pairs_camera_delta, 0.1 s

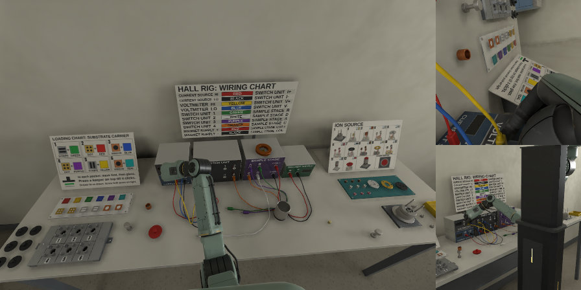R -218 139 880, -14 8 99, -98 11 -15, 0, tips 19 42 149, 22 69 151, 8 54 75, -13 51 67. Base. Head 86 42. Camera 840, 0 -74 -67

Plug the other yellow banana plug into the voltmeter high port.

position x=+0 y=-3 z=+4 rotation rx=-0.1 ry=+0.0 rz=+0.0 grip=-1 thumb thumb_x=+2 thumb_y=+10 thumb_z=-3 index index_x=+1 index_y=-10 index_z=-3 middle middle_x=+0 middle_y=+0 middle_z=+0 ring ring_x=+0 ring_y=+0 ring_z=+0 | base forward=+0 left=+0 turn_left=+0.0
